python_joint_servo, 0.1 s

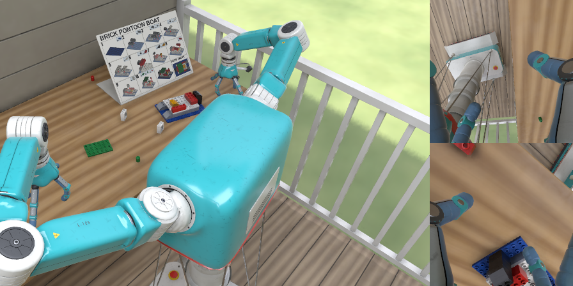R joints 29 109 -55 99 -71 67 108, 300 -603 97, -10 3 -99, 32 95 0, 77, tips 0 -45 123, 96 0 108, 0 45 123, -95 0 110. L joints 114 95 -89 128 -62 91 83, 330 331 301, 0 0 -100, 87 49 0, 73, tips 0 43 123, 94 0 111, 0 -43 123, -93 0 111. Torso joints 392. Base. Camera -287 727 1134, 30 -66 -68, -86 -50 10
right.servo_j([0.514, 1.910, -0.955, 1.733, -1.246, 1.162, 1.884])
right.gripper.move(0.077)
right.move_thumb(0.000, -0.045, 0.123)
right.move_index(0.096, 0.000, 0.108)
right.move_middle(0.000, 0.045, 0.123)
right.move_ring(-0.095, 0.000, 0.110)
left.servo_j([1.987, 1.662, -1.549, 2.228, -1.088, 1.581, 1.455])
left.gripper.move(0.073)
left.move_thumb(0.000, 0.043, 0.123)
left.move_index(0.094, 0.000, 0.111)
left.move_middle(0.000, -0.043, 0.123)
left.move_ring(-0.093, 0.000, 0.111)
torso.move(0.392)
base.move(0.000, 0.000, 0.000)

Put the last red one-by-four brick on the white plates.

right.servo_j([0.452, 1.962, -1.011, 1.635, -1.152, 1.128, 1.652])
right.move_ring(-0.097, 0.000, 0.109)
left.move_index(0.097, 0.000, 0.108)
left.move_ring(-0.096, 0.000, 0.108)
